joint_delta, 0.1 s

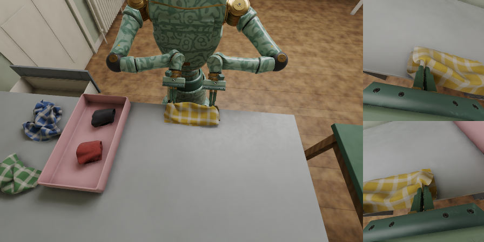R joints 80 19 -97 126 65 -131 148, 472 -37 51, 74 -1 -67, 0 -100 1, 4. L joints 71 48 -89 139 49 -112 126, 472 167 51, 74 1 -68, 1 -100 0, 4. Torso joints 231. Base. Camera 1010 76 764, -51 -6 -86, -11 99 -1

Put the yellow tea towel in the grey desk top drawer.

R501503503499504509493501 L501500501497506504497498 B500500500
